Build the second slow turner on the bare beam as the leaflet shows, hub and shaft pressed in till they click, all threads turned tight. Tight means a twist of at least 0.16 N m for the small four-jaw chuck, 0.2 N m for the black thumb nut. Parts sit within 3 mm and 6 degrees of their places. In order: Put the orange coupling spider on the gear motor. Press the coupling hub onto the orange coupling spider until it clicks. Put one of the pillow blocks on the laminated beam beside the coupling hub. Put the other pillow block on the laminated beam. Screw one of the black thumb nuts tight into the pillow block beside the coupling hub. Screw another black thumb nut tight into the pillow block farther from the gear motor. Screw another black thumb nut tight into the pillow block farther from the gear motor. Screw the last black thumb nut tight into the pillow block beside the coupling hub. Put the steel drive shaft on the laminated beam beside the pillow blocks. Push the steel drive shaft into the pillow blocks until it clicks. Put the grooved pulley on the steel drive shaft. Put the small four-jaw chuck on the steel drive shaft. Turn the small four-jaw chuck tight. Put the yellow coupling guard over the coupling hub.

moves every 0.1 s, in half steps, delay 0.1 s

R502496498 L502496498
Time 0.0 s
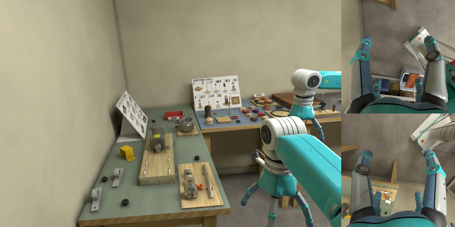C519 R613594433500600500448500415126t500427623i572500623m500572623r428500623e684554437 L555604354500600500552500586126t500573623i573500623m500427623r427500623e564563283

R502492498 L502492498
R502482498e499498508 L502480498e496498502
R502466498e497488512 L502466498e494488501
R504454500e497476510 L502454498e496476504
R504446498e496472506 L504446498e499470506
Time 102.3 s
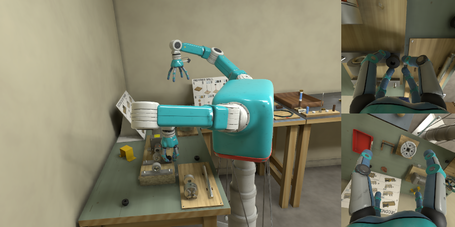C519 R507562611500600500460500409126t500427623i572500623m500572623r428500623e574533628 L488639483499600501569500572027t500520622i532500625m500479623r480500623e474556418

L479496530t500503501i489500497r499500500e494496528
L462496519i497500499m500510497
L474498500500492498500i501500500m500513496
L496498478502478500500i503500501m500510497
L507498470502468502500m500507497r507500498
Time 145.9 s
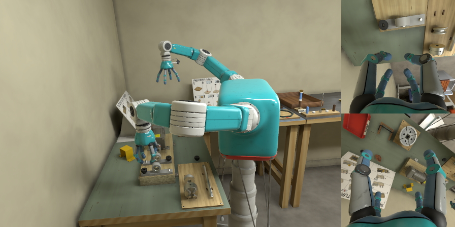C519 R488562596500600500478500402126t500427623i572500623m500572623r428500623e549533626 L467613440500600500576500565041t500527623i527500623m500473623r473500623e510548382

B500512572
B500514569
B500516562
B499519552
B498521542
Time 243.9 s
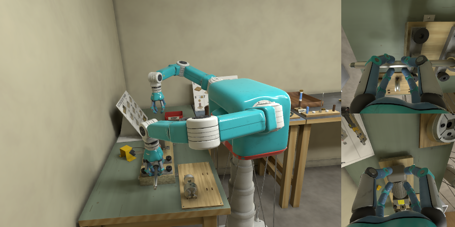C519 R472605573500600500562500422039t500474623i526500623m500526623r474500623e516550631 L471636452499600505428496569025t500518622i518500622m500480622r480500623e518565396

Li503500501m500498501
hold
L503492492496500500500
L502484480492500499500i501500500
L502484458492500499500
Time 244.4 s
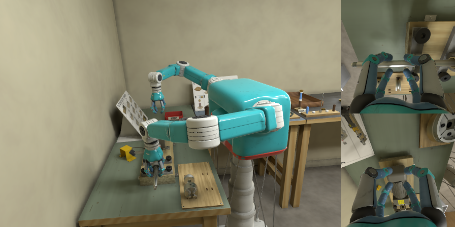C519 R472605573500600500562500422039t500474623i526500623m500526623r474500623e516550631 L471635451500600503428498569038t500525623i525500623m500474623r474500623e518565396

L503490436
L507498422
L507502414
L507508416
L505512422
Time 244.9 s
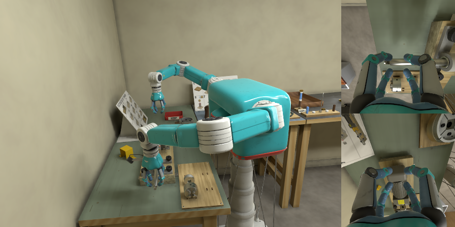C519 R472605573500600500562500422039t500474623i526500623m500526623r474500623e516550631 L472635432500600500428500569038t500525623i525500623m500474623r474500623e525564387

L503514436
L504512452
L502506472
L501500490
hold
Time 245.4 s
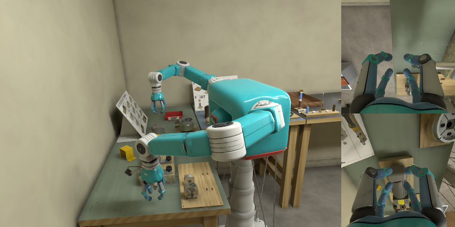C519 R472605573500600500562500422039t500474623i526500623m500526623r474500623e516550631 L472638418500600500428500570038t500525623i525500623m500474623r474500623e531565380

hold
Lt500489500i489500501m500512500r511500501
Lt500482500m500510501
Lt500484500i489500501m500511501r510500501
Li488500499m500511500r511500500
Lm500510499r510500499
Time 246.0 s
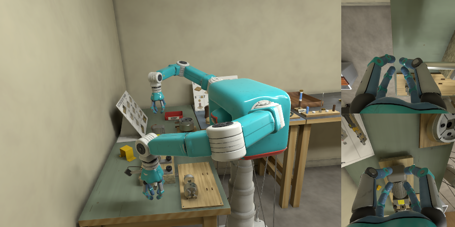C519 R472605573500600500562500422039t500474623i526500623m500526623r474500623e516550631 L472638418500600500428500569017t500512624i518500624m500482624r482500624e531565380

hold
hold
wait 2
L502498502
L501496506
L501496510
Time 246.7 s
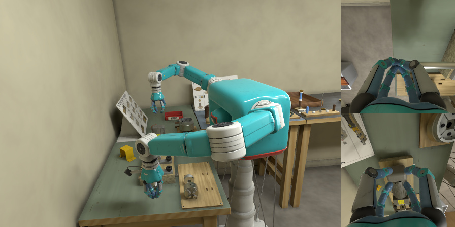C519 R472605573500600500562500422039t500474623i526500623m500526623r474500623e516550631 L472638419500600500428500569002t500507623i509500624m500492624r491500624e531565380

L501496512
L503498512
L501498512
L501498512
L501496512
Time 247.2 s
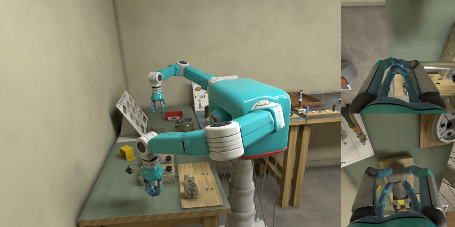C519 R472605573500600500562500422039t500474623i526500623m500526623r474500623e516550631 L472638422500600500428500569002t500507623i509500624m500492624r491500624e530566381

L501496512
L501496512
L501496512
L503498514
L503498514t500499499
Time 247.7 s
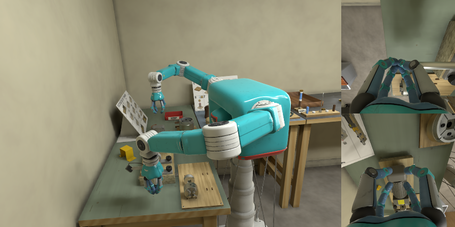C519 R472605573500600500562500422039t500474623i526500623m500526623r474500623e516550631 L472638425500600500428500569002t500507623i509500624m500492624r491500624e529566382

L501496512
L501496512t500499499
L501498512
L501498512t500499500
L501496512
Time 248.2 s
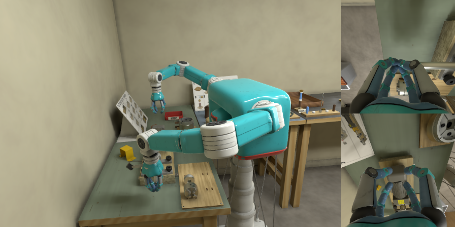C519 R472605573500600500562500422039t500474623i526500623m500526623r474500623e516550631 L472638428500600500428500569002t500507623i509500624m500492624r491500624e527566384

L501496512
L503498514t500499500
L503498514
L501498512e493492509
L501498512r503500499e493492509
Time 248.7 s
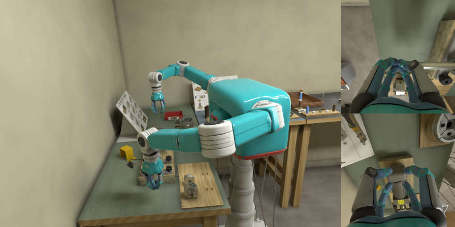C519 R472605573500600500562500422039t500474623i526500623m500526623r474500623e516550631 L472638431500600500428500569001t500507623i509500624m500492624r491500624e526566385

L501496514r504500498e493500507
L501496512r506500497
L501498512t500499499r504500498
L501498512t500500499r503500499
L501498514r502500499
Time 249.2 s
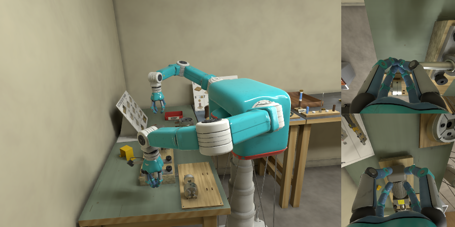C519 R472605573500600500562500422039t500474623i526500623m500526623r474500623e516550631 L472638434500600500428500569001t500507623i509500624m500492624r492500624e525565387

L501498512
L501498512r502500499
L501496512
L501496514t500499500
L501498514t500499501
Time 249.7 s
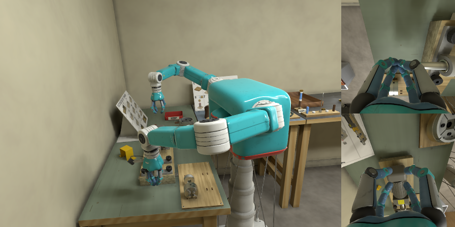C519 R472605573500600500562500422039t500474623i526500623m500526623r474500623e516550631 L472638437500600500428500569002t500507623i509500624m500492624r491500624e523565389

L501498512
L501498510
L501498512r504500498
L501498512t500500499r506500497
L501498510r508500497
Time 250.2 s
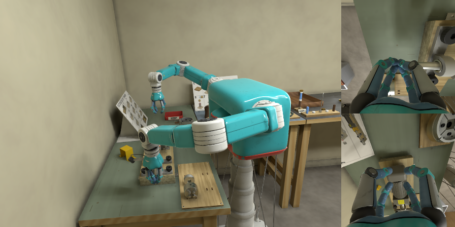C519 R472605573500600500562500422039t500474623i526500623m500526623r474500623e516550631 L472638440500600500428500569001t500507624i509500624m500492624r491500624e522565391

L501496510t500500498
L501496510r503500499
L501496510t500499500r502500499
L501496510r501500499
L501498510
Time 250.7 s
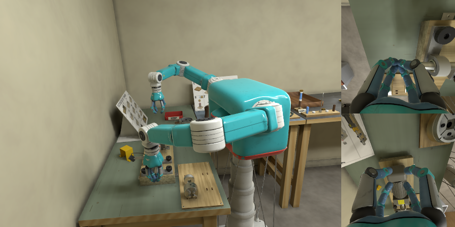C519 R472605573500600500562500422039t500474623i526500623m500526623r474500623e516550631 L472638443500600500428500569002t500507622i509500624m500492624r492500624e521565392

L501498510
L501496510
L501496510
L501498510
L501498512500500500500r503500498
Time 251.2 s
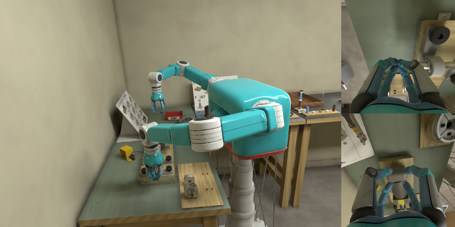C519 R472605573500600500562500422039t500474623i526500623m500526623r474500623e516550631 L472638445500600500428500569002t500507623i509500624m500492624r492500624e520566394

L501496514r505500498
L500496518t500501500r506500498
L502496522
L502496524t500502501r507500497
L502496528r507500496
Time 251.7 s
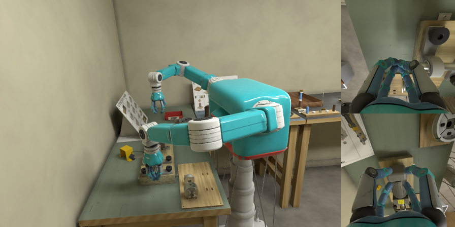C519 R472605572500600500562500422039t500474623i526500623m500526623r474500623e516550631 L471638446500600499428501569001t500506623i509500624m500492624r493500624e519566395

L501496530
L501496532t500501500r500500499
L502496504500500500500t500502501
L502496504502502500500
Lt500503502r502500499
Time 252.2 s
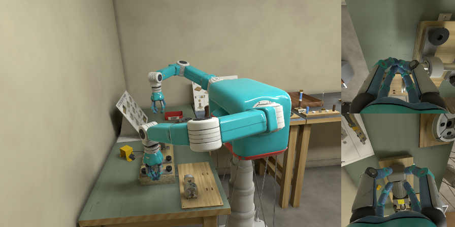C519 R472605572500600500562500422039t500474623i526500623m500526623r474500623e516550631 L471638446500600499427501569001t500506622i509500624m500492624r493500623e519566395

Lr503500498
Lr505500498
Lt500501501r506500498
hold
L502496504t500500499r501500500
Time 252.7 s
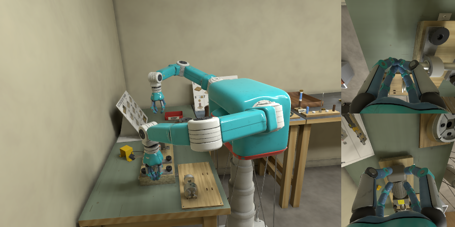C519 R472605573500600500562500422039t500474623i526500623m500526623r474500623e516550631 L471638445500600499428501569002t500507624i509500624m500492624r492500624e519566394

L503494490t500500499i499500500m500501500r500500499
L504488476t500501500i501500500m500499500r499500499
L503472470t500504500i504500500m500496500r496500499
L502460472t500510500i509500499m500490499r491500499
L504460482i508500499m500491499r492500500
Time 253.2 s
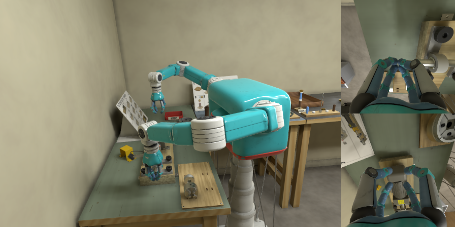C519 R472605573500600500562500422039t500474623i526500623m500526623r474500623e516550631 L471634441500600500428500569007t500510623i511500624m500490624r489500623e521564392

L503470490m500494500
L502482496
L502492498i501500500m500499500
hold
hold
Lt500511500i513500500m500510500r488500500
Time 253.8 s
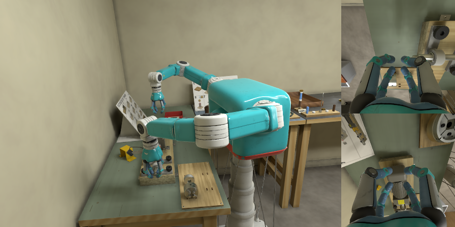C519 R472605573500600500562500422039t500474623i526500623m500526623r474500623e516550631 L472629439500600499428501569022t500518623i518500623m500482623r482500623e523561390

Lm500521489r487500500
Lt500508500i514500500m500521488r486500500
Li509500500m500520486r490500500
Lm500517484
Lm500514485
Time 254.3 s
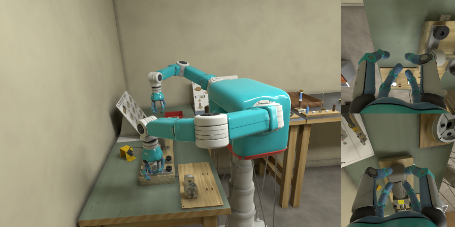C519 R472605573500600500562500422039t500474623i526500623m500526623r474500623e516550631 L472629439500600499428501569011t500528623i532500623m500504612r468500623e523561390

Lm500509487
Lm500504490
Lm500502492
Lm500501492
Lm500500492
